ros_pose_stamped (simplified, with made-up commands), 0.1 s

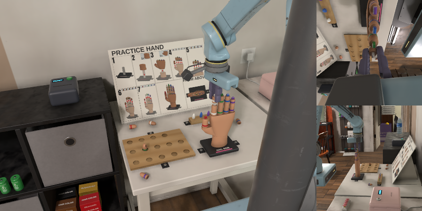R 427 2 211, 0 -1 -100, -97 -23 0, 15. Base. Camera -216 359 608, 83 -23 -51, -28 -96 -3
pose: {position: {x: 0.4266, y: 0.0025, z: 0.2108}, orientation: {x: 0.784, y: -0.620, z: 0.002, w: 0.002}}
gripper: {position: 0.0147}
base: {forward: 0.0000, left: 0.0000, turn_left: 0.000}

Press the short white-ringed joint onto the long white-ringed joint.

pose: {position: {x: 0.4269, y: 0.0019, z: 0.2057}, orientation: {x: 0.783, y: -0.622, z: 0.002, w: 0.002}}
gripper: {position: 0.0091}
base: {forward: 0.0000, left: -0.0001, turn_left: 0.000}
